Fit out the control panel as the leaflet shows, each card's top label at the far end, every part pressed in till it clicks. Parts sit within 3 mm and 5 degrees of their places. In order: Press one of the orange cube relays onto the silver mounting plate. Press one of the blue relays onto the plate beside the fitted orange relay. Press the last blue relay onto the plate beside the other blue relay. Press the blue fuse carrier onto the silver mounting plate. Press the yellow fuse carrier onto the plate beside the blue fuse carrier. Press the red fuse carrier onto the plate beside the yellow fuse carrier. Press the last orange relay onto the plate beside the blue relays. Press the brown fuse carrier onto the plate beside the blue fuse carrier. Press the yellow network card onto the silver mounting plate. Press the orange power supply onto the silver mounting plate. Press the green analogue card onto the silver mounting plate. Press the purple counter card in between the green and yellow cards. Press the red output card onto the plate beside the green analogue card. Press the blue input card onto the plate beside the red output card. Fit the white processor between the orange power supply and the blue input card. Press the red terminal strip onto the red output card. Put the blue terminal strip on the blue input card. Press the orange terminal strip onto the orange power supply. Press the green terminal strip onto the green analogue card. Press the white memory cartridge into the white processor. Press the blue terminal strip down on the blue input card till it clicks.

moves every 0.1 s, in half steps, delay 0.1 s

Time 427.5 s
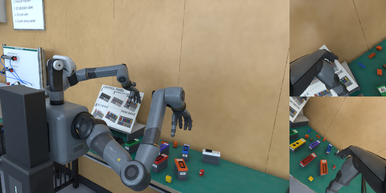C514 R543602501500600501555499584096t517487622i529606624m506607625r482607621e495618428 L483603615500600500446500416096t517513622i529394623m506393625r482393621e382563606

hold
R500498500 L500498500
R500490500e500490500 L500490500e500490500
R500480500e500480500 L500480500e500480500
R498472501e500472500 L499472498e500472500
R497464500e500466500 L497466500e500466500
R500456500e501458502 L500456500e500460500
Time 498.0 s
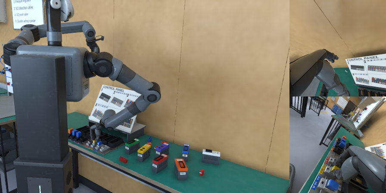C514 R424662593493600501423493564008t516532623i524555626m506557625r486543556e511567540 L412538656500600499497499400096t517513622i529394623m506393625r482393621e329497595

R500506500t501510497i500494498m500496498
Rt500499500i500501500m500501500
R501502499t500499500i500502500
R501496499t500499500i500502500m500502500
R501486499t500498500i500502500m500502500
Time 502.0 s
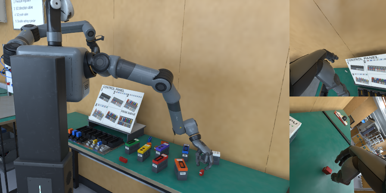C514 R584659522490598483574496433034t517522623i526572625m506572625r487540566e521545508 L412537655500600500497500400096t517513622i529394623m506393625r482393621e329497595

hold
hold
hold
hold
R501506504t500505500i500495500m500495500
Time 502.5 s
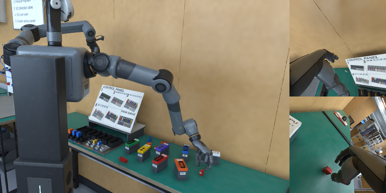C514 R584659522491598483574495433034t517522623i526572625m506572625r487540566e521545508 L412537655500600500497500400096t517513622i529394623m506393625r482393621e329497595

R504516507
R507528510i500495500m500494500
R507538510501498501500t500504500i500495500m500494500
R504534507i500495500m500494500
R500522503t500504500i500495500m500494500
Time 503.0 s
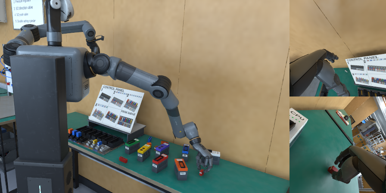C514 R585666524490598483574496433020t517528624i525565625m506564625r487540566e519553510 L412537655500600500497500400096t517513622i529394623m506393625r482393621e329497595

R499510501t500504500i500495500m500494500
Rt500504500i500495500m500494500
Rt500504500i500495500m500494499
Rt500501500i500498500m500498499
Rt501514496i500494498m500494497r500500499
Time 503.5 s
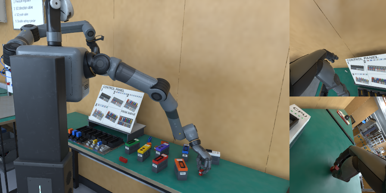C514 R585667524490598483575496433011t517530624i525559625m506557625r487540566e518557511 L412537655500600500497500400096t517513622i529394623m506393625r482393621e329497595

Rt503527489i499488495m500488493r500500497
Rt504536483i499483492m500483490
R499492499t504534484r500500497
R499482499t504534484i499482492m500482490r500500497
R494462503500498500500r500500497
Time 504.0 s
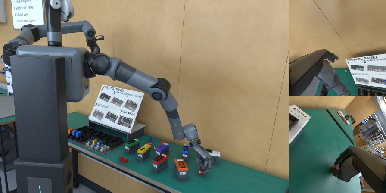C514 R585666524490598483575496434008t517533623i524558624m506557625r487540562e519555510 L412537655500600500497500400096t517513622i529394623m506393625r482393621e329497595

R486442505503492500500r500500497e522418491
R466426513504482502500
R446418521506470503500r500501497
R421424533508458506500
R402440539510450507500
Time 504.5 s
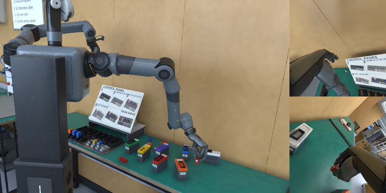C514 R574647529493599486588499452008t517533623i524558624m506556625r487541558e522524511 L412537655500600500497500400096t517513622i529394623m506393625r482393621e329497595

R390458546510444507500t505534484r500501499
R385472547510440507500
R382484547510440507500
R381492546510438507500
R381498548511436506500
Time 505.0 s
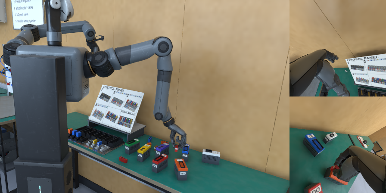C514 R547640541496599490600504499008t517533623i524558624m506556625r487542557e518506523 L412538655500600500497500400096t517513622i529394623m506393625r482393621e329497595

R382500550513436505500
R384504551511436503500
R384506554511436503500
R384506554510436502500
R385506553511436500500
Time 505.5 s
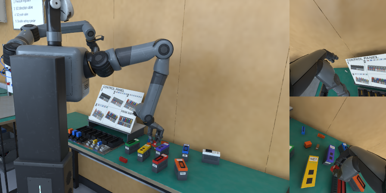C514 R516641554498600497583504555008t517533623i524558624m506556625r487542557e519509520 L412537655500600500497500400096t517513622i529394623m506393625r482393621e329497595

R384506554510434499500
R382506553510434499500
R382506553509436497500e505576465
R385506553510436496500
R384506554509434495500
